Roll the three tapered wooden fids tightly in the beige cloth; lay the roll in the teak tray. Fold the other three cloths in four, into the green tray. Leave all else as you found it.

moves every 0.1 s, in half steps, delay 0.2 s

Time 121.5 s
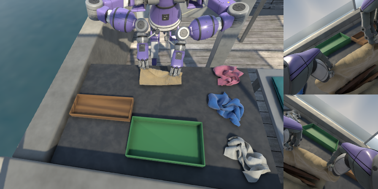C558 R488668403504599491487491401000t516549620i521555625m504554624r488552622e420609463 L525678396487599493513508599000t516455621i522442625m504445623r487447622e608624441

R501492512504502500500 L499500508
R501492512504500500500 L499500508
R499492512504500500500e500488504 L499500508
R499492512504502498500e502484504 L499500508
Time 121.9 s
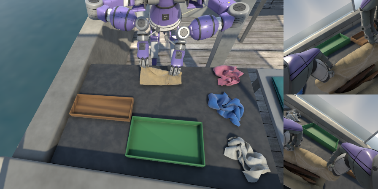C558 R488667406504600493486494401000t516549620i521555625m504554624r488552622e420608463 L525678397486599492514509599000t516455621i522442625m504445623r487447622e609624441

R501492512504502498500e500488504 L501500508
R501492512504500500500e496496504 L502500506498502500500
R501494512504500500500e498500502 L500500506
R501492512504500500500e500496502 L499500508
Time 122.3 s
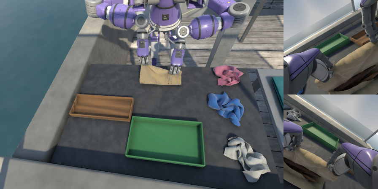C558 R488665408505600495486496401000t516549620i521555625m504554624r488552622e420606464 L525678398486599492513510599000t516455621i522442625m504445623r487447622e609625441

R501492512504502500500e500492502 L499500508
R501494510 L500500506
R502496506502500498500
R500498504 L500500502
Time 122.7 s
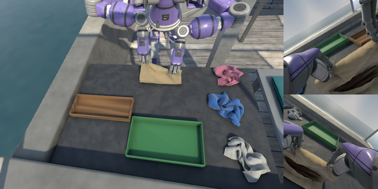C558 R489664411505600498485499401000t516549620i521555625m504554624r488552622e420605464 L525678400486599492514510598000t516455621i522442625m504445623r487447622e610625441

hold
hold
hold
hold
R500500498 L500502498
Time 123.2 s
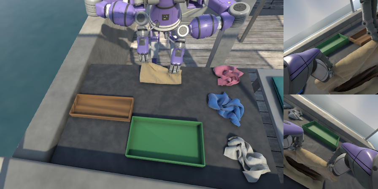C558 R489663412506600499485500401000t516549620i521555625m504554624r488552622e419605465 L525678400486599492514510598000t516455621i522442625m504445623r487447622e610625442

R499502488 L500504494502500500500
R498506476 L499506488504500498500
R497510464 L499508480506500498500
R495514456500498500500 L500512476506500500500e490496495
R497518454 L500516474506500500500
